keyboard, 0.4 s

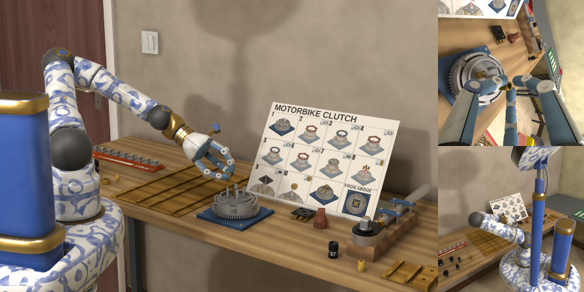R 23 563 1661, 76 52 -39, -15 -43 -89, 13, tips 0 -15 147, 10 6 145, -15 8 146. Base. Camera 693, 0 28 96, 100 0 0

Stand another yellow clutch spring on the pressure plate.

> f5 w1 x13
